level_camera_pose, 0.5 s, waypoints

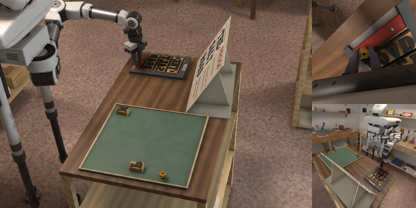R -147 1178 1861, 1 100 0, 68 -1 74, 24. Base. Camera 1226, -3 61 79, 100 5 0
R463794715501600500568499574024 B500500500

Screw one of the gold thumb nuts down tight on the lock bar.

R463794715501600501598499480015
